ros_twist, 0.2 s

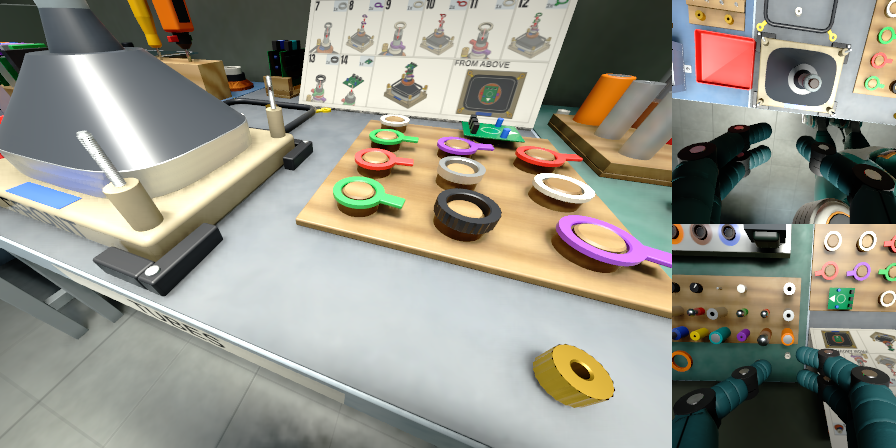R 584 -260 311, -1 1 -100, 0 100 1, 22, tips 0 -20 145, 12 19 147, -12 19 147. L 295 325 357, 0 0 -100, 0 -100 0, 22, tips 0 20 145, 12 -19 147, -12 -19 147. Base. Head 16 42. Camera 173 23 132, 72 20 -67, 27 -96 0

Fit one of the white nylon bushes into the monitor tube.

right_twist: {linear: {x: 0.078, y: -0.112, z: -0.023}, angular: {x: 0.00, y: 0.00, z: 0.00}}
right_gripper: {position: 0.022}
right_thumb: {thumb_x: 0.000, thumb_y: 0.000, thumb_z: 0.000}
right_index: {index_x: 0.000, index_y: 0.000, index_z: 0.000}
right_middle: {middle_x: 0.000, middle_y: 0.000, middle_z: 0.000}
left_twist: {linear: {x: 0.000, y: 0.000, z: 0.000}, angular: {x: 0.00, y: 0.00, z: 0.00}}
left_gripper: {position: 0.022}
left_thumb: {thumb_x: 0.000, thumb_y: 0.000, thumb_z: 0.000}
left_index: {index_x: 0.000, index_y: 0.000, index_z: 0.000}
left_middle: {middle_x: 0.000, middle_y: 0.000, middle_z: 0.000}
cmd_vel: {linear: {x: 0.000, y: 0.000}, angular: {z: 0.00}}
head: {pan: 0.00, tilt: 0.00}
